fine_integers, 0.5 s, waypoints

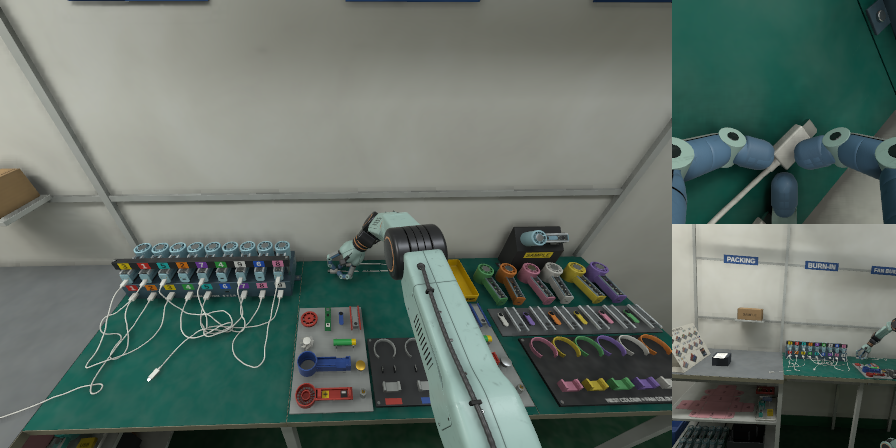R 657 -154 7, 27 45 -85, 96 -7 27, 17, tips 0 -16 133, 14 8 133, -14 8 133. Base. Camera 50 170 731, 71 -38 -59, -47 -88 0
65735,-15427,685,-20522,-20511,-7953,1680,0,-1612,13292,1438,815,13291,-1422,848,13270,0,0,0

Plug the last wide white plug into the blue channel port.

65642,-15516,541,-20545,-20408,-8020,0,0,-670,13289,503,290,13304,-640,357,13265,-6,1,-1
